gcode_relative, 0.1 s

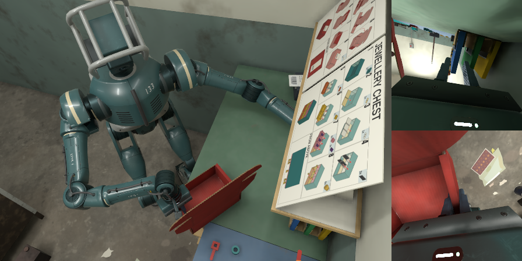R 495 -24 39, 19 3 -98, 13 -99 0, 12. L 618 413 77, 69 -70 -19, 71 70 0, 30. Base. Camera 882 -36 1041, -56 18 -81, 44 89 -11

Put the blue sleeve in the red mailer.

T1 G91 G1 X0.0 Y0.0 Z0.0 A0.0 B0.0 C0.0 S6.5
T2 G91 G1 X6.8 Y-7.7 Z-3.5 A0.0 B0.0 C0.0 S28.7
